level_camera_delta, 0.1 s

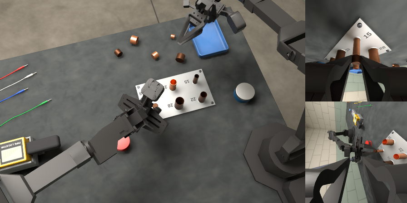R 80 632 417, -59 33 -73, 11 93 34, 24. L 7 795 285, 38 77 52, -81 0 59, 16. Camera 859, 0 93 36, 100 0 0

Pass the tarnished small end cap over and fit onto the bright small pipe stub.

R500500500500500500500 L501501500500500499490
